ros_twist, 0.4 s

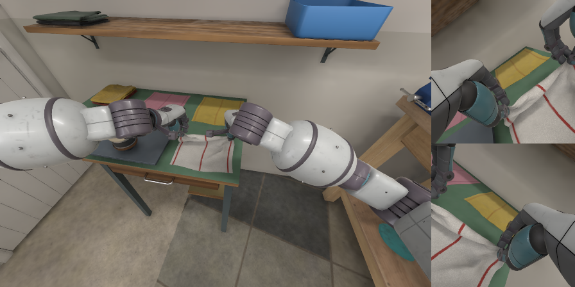R 712 -40 810, 22 1 -98, 97 5 22, 0, tips 22 53 151, 29 71 154, 6 68 152. L 713 152 828, 27 -7 -96, -93 25 -28, 0, tips 23 -52 151, 30 -70 154, 6 -65 152. Base. Head 2 46. Camera 256 3 1238, 69 2 -72, 3 -100 0

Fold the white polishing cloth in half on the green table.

right_twist: {linear: {x: -0.045, y: 0.003, z: -0.007}, angular: {x: 0.01, y: -0.15, z: 0.00}}
right_gripper: {position: 0.000}
right_thumb: {thumb_x: 0.000, thumb_y: 0.000, thumb_z: 0.000}
right_index: {index_x: 0.000, index_y: 0.000, index_z: 0.000}
right_middle: {middle_x: 0.000, middle_y: 0.000, middle_z: 0.000}
left_twist: {linear: {x: -0.051, y: 0.010, z: -0.017}, angular: {x: -0.03, y: -0.10, z: 0.00}}
left_gripper: {position: 0.000}
left_thumb: {thumb_x: 0.000, thumb_y: 0.000, thumb_z: 0.000}
left_index: {index_x: 0.000, index_y: 0.000, index_z: 0.000}
left_middle: {middle_x: 0.000, middle_y: 0.000, middle_z: 0.000}
cmd_vel: {linear: {x: 0.000, y: 0.000}, angular: {z: 0.000}}
head: {pan: 0.00, tilt: 0.00}
